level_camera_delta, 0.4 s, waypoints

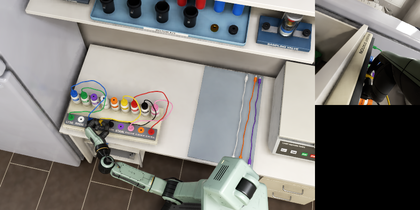R -318 1706 682, 30 24 92, -93 -12 34, 3, tips 20 40 127, 24 70 131, 8 54 75, -14 52 67. Base. Camera 2530, -2 91 41, 100 2 0

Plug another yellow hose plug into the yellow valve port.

R501504502500501499510t501494500i499510500m500499508r500496509 B500500500
